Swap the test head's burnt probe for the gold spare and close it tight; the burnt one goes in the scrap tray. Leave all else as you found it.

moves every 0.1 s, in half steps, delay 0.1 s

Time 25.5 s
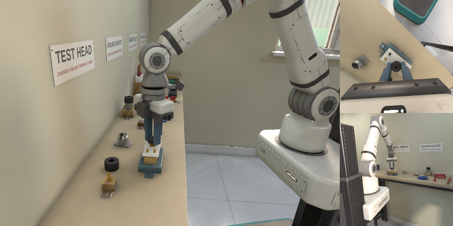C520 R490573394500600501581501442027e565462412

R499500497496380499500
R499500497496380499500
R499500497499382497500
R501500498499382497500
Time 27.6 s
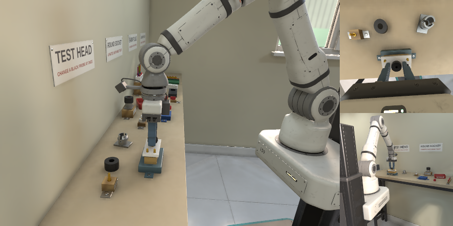C520 R490573394500600500519500598034e565462412

R500500500502618501500
R500498500503618499500
R500500500502618501500
R500500500500618500500
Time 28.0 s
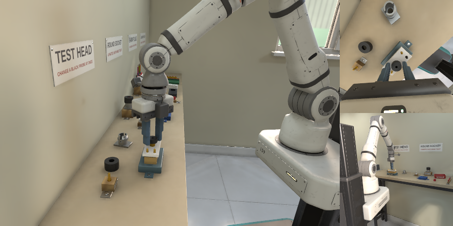C520 R489573394500600500585500552034e565462412

R502500501500618500500
R500498500500618500500
R500500500502618501500
R500500500502618501500
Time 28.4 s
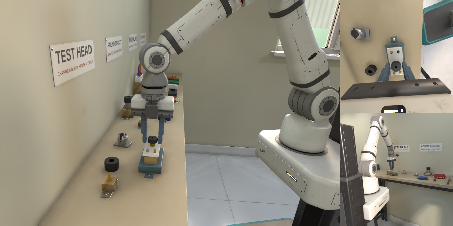C520 R489573394500600500596500472034e565462412

R500500500502618501500
R500500500500618500500
R500500500500618500500
R500500500500618500500
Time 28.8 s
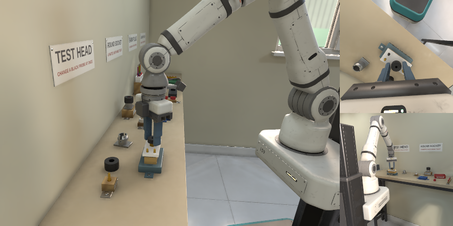C520 R489573394500600500544500410034e565462412

R500498500500618500500
R500498500500618500500
R500500500502618501500
R500500500503618499500
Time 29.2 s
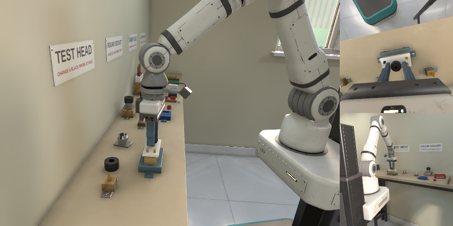C520 R489573394500600500463500407034e565462412

R500500500500618500500
R500498500500618500500
R502500501500618500500
R500500500502618501500
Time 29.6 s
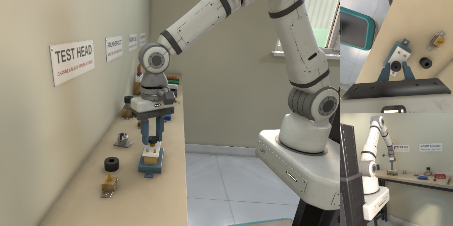C520 R489573394500600500406500465034e564462412

R500500500502618501500
R500498500502618501500
R500500500502618501500
R500500500502618501500
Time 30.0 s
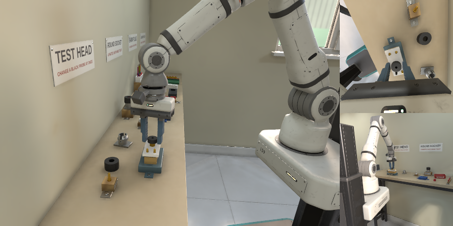C520 R489573394500600500411500545034e564462412

R500500500500612500500
R502500501500572500500
R502500501500530500500
hold
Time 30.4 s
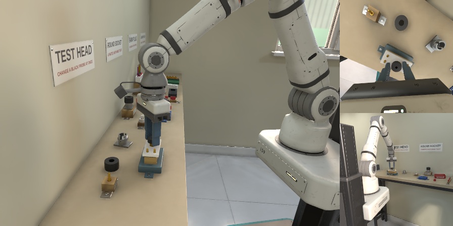C520 R489573394501600500455500589034e564462412

R500498500500500500482
hold
hold
hold
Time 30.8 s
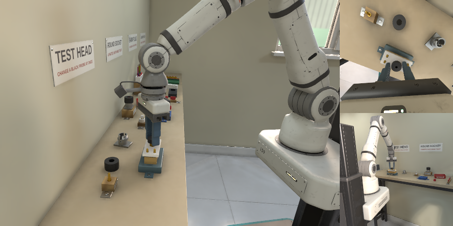C520 R489573394501600500455500590027e565462412

hold
hold
R500500500500492500500
R500500500500454500500
R500500500499410502500
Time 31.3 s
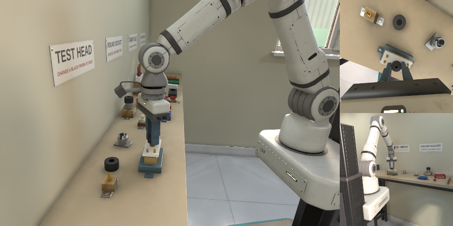C520 R489573394500600500451500587026e565462412

R500500500497388501500
R500500500498382499500
R501500498498382499500
R500500500498382499500
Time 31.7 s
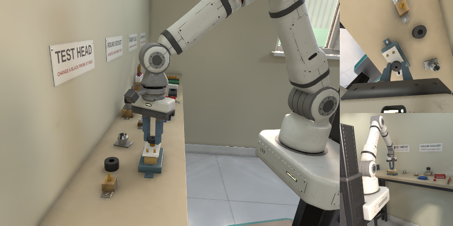C520 R489573394500600500404500528026e565462412

R501500498498382499500
R501500498498382499500
R501500498498382499500
R501500498498382499500
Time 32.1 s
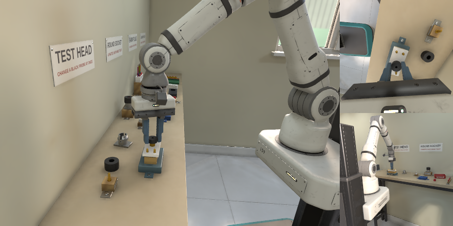C520 R489573394500600500415500448026e565462412

R501500498499382497500
R501500498499382497500
R500500500498380499500
R500500500498380499500
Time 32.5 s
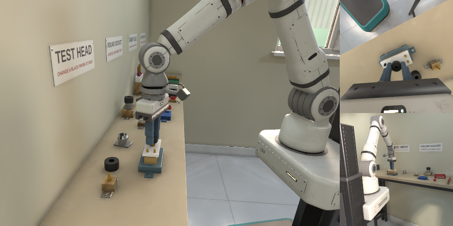C520 R489573394500600500481500402026e565462412

R501500498498382499500
R501500498498382499500
R501500498498382499500
R501500498498382499500
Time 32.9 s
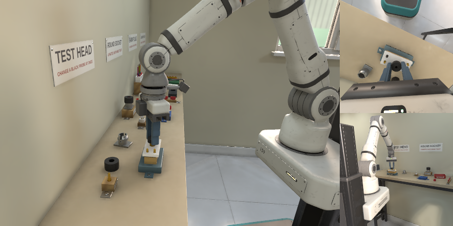C520 R489573394500600501560501420026e565462412

R501500498499382497500
R501500498499382497500
R501500498497382497500
R501500498497382497500
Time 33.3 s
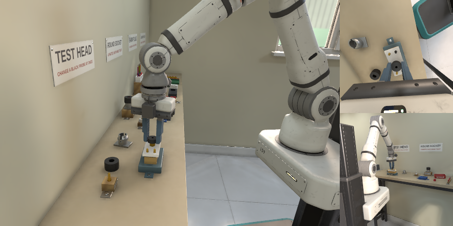C520 R489573394499600501600501490026e565462412

R501500498499382497500
R500500500498382499500
R500500500499382497500
R501500498499382497500
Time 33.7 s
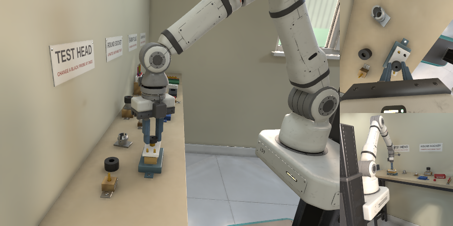C520 R489573394500600500574500567026e565462412

R500500500498382499500
R500500500498388499500
R500500500500426500500
hold
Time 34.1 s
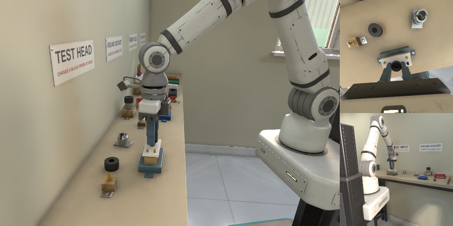C520 R489572394500600500504500600026e565462412

hold
hold
R501500498500500500510
R501500498500500500508
hold
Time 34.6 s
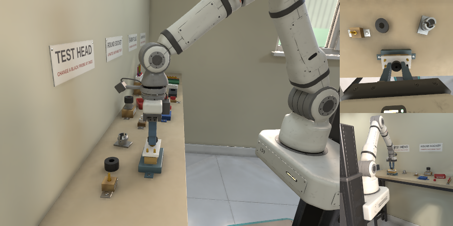C520 R489572394500600500499500600026e565462412

hold
hold
R499500502
R499500502500524500500
R500500500500570500500
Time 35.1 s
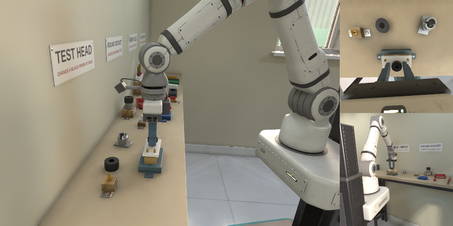C520 R489573394500600500500500600034e565462412

R500498500500604500500
R500498500500616500500
R500500500502618501500
R500500500502618501500
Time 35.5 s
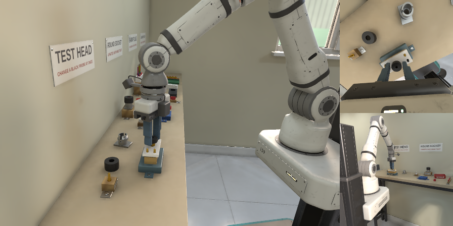C520 R489572394500600500565500576034e565462412

R500500500502618501500
R500500500500618500500
R500500500500618500500
R500500500502618501500
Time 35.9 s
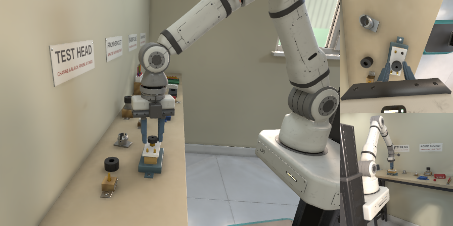C520 R489573394500600500600500503034e565462412

R502498501502618501500
R503498499502618501500
R500500500500618500500
R500500500500618500500
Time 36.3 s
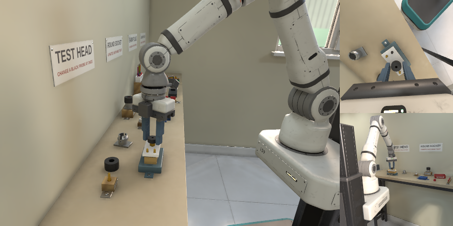C520 R490572394500600500569500428034e565462412

R500500500500618500500
R500498500500618500500
R500500500500618500500
R500500500502618501500
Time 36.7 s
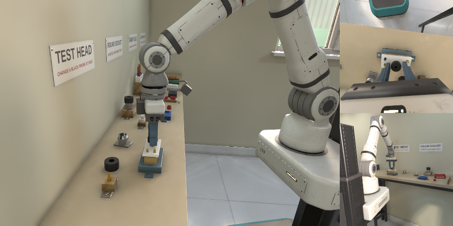C520 R489572394500600500494500400034e565462412

R500500500503618499500
R500500500500620500500
R500500500500620500500
R502498501502618501500
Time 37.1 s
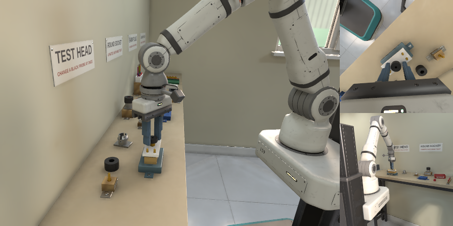C520 R489573394500600500421500438034e565462412

R500500500502618501500
R500500500502618501500
R500500500500618500500
R500498500500618500500
